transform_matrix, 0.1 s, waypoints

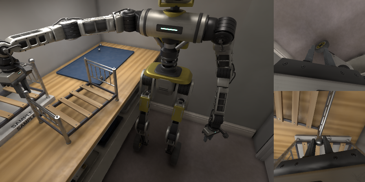R 520 -524 996, 1 0 -100, 95 32 1, 25. L 49 350 513, 0 0 -100, 71 -71 0, 30. Base. Camera 826 142 1430, -73 -30 -62, -39 92 0
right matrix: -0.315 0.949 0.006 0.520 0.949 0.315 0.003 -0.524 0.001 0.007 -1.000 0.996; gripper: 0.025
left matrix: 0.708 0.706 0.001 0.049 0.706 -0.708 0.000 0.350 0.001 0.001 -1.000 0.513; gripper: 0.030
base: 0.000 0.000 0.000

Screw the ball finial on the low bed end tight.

right matrix: 0.365 0.931 0.004 0.521 0.931 -0.365 0.001 -0.524 0.002 0.004 -1.000 0.995; gripper: 0.016
left matrix: 0.716 0.698 -0.001 0.049 0.698 -0.716 0.000 0.350 -0.001 -0.001 -1.000 0.513
